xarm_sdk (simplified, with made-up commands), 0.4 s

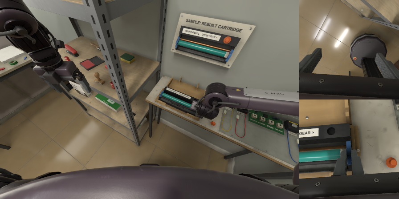R 465 -287 907, 51 -29 -81, -49 -87 0, 9. L 425 314 1114, 0 0 -100, 0 -100 0, 110. Base. Camera 128 1 1450, 59 0 -80, 1 -100 0
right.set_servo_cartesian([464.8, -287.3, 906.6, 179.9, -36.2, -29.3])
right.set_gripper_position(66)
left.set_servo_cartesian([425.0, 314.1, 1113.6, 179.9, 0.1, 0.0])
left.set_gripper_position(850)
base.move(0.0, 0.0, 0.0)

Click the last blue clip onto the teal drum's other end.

right.set_servo_cartesian([466.0, -288.6, 894.6, 179.8, -35.8, -29.3])
right.set_gripper_position(0)
left.set_servo_cartesian([424.9, 314.6, 1113.3, 180.0, 0.1, 0.0])
base.move(0.0, 0.1, 0.0)
